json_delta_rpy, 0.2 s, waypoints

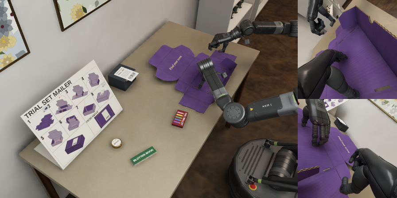R 596 -148 73, 30 15 -94, 71 63 33, 28, tips 16 17 107, 16 76 108, 6 44 74, -10 40 66, -22 39 60. L 563 57 15, 17 0 -99, -17 98 -3, 96, tips 15 12 122, 21 -101 125, 4 -106 125, -13 -107 122, -28 -104 102. Base. Camera 170 1196 1089, 38 -57 -73, -83 -55 0

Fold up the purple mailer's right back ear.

{"right": {"position": {"x": 41.6, "y": -8.4, "z": -10.0}, "rotation": {"roll": -3.9, "pitch": -6.5, "yaw": 22.1}, "thumb": {"thumb_x": -0.1, "thumb_y": -0.5, "thumb_z": -0.4}, "index": {"index_x": -0.5, "index_y": 0.7, "index_z": 0.4}, "middle": {"middle_x": 0.0, "middle_y": -0.2, "middle_z": 0.3}, "ring": {"ring_x": 0.1, "ring_y": 0.1, "ring_z": 0.3}, "little": {"little_x": 0.3, "little_y": 0.0, "little_z": 0.2}}, "left": {"position": {"x": -1.1, "y": 1.7, "z": -14.0}, "rotation": {"roll": 0.0, "pitch": 0.6, "yaw": 0.0}, "grip": 0.90, "thumb": {"thumb_x": 4.1, "thumb_y": -5.3, "thumb_z": 1.2}, "index": {"index_x": 0.9, "index_y": 9.9, "index_z": 2.1}, "middle": {"middle_x": 0.0, "middle_y": -0.2, "middle_z": 0.0}}, "base": {"forward": 0.3, "left": 0.0, "turn_left": 0.0}}
